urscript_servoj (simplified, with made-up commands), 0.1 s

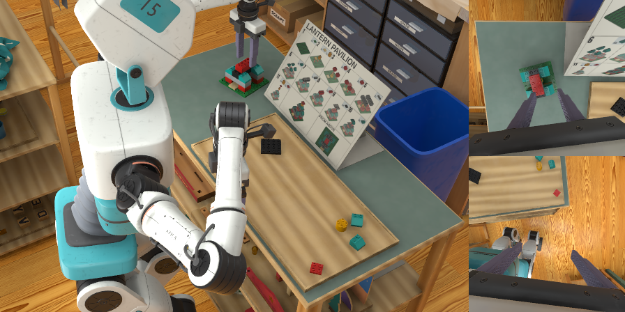R joints 133 68 -85 132 -45 110 -106, 240 -259 1063, 0 0 -100, 0 -100 0, 128. L joints 80 64 -69 69 82 -98 28, 503 512 874, 1 0 -100, 42 -91 1, 55. Torso joints 284. Base. Camera -18 -1163 2146, 20 68 -70, 97 -25 3
right: servoj([2.3270, 1.1803, -1.4757, 2.2990, -0.7862, 1.9273, -1.8584])
right: rq_move(0)
left: servoj([1.3880, 1.1135, -1.2052, 1.2006, 1.4225, -1.7144, 0.4945])
left: rq_move(145)
set_torso([0.284])
set_base([0.000, 0.000, 0.0000])

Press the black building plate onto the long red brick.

right: servoj([2.3240, 1.1838, -1.4770, 2.3047, -0.7899, 1.9236, -1.8589])
left: servoj([1.3678, 1.0981, -1.2029, 1.3594, 1.4390, -1.7294, 0.5540])
left: rq_move(127)
set_torso([0.286])
set_base([0.000, 0.000, 0.0001])
